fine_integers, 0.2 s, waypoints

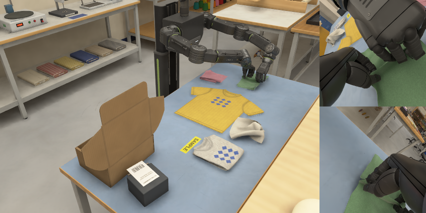R 542 19 22, 0 0 -100, 3 100 0, 0, tips 14 27 105, 20 38 104, 4 41 104, -11 39 102, -23 40 92. L 631 15 23, -1 1 -100, 3 100 1, 0, tips 15 -34 104, 17 -46 105, 4 -41 106, -11 -38 102, -23 -40 92. Base. Camera 1201 -1581 882, -56 63 -55, 76 65 -4
54162,1927,2206,-498,-31384,-4,0,1400,2709,10497,1955,3791,10400,434,4090,10431,-1094,3887,10228,-2285,3984,9182,63074,1545,2269,-481,-31333,-146,0,1493,-3367,10400,1669,-4624,10451,354,-4138,10634,-1081,-3812,10229,-2281,-3959,9197,0,0,0

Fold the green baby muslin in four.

53772,2195,3904,-506,-31352,-17,0,1510,4993,9674,1603,2940,9957,427,3673,10212,-1063,3859,10169,-2267,4037,9177,62972,1867,4042,-461,-31330,-133,0,1512,-5168,9605,1653,-3862,10155,387,-3374,10245,-1080,-3805,10229,-2272,-3956,9197,-4,-1,-1
